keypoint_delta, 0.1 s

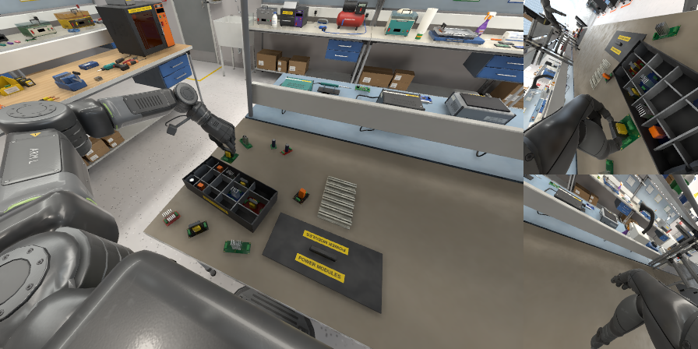R 540 248 105, 0 100 0, 79 0 62, 96, tips 15 -12 123, 21 106 124, 4 106 125, -13 107 122, -28 104 102. L -133 449 506, 14 96 23, -87 1 49, 18, tips 15 -24 124, 16 -70 125, 7 -44 65, -10 -41 58, -21 -39 53. Base. Head 23 49. Camera 1422, 0 76 64, 100 1 0

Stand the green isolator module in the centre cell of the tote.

R500500500 L482500440517501489490501501t501486497i502514497m500500498r500499499l500499499 B500500500 E500500
